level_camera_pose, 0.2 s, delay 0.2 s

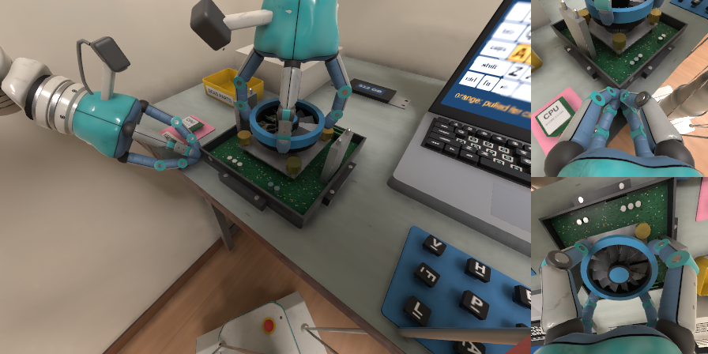R 30 143 226, -1 100 0, 16 0 99, 93, tips 0 -55 124, 54 0 123, 0 52 123, -52 0 123. L -110 197 212, 82 57 7, 46 -58 -67, 0, tips 0 5 123, 6 0 124, 0 -4 123, -5 0 124. Base. Head -21 50. Camera 1064, 0 77 64, 100 0 0
R507536306499600500516500599093t500500500i500500500m500500500r500500500 L473549303582557507546442433000t500500500i500500500m500500500r500500500 B500500500 E500500

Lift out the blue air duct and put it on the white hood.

R509528309499600500516500599078t500506501i485500500m500487500r516500500 L474550303582557508546442433000t500464463i456500441m500543442r544500440
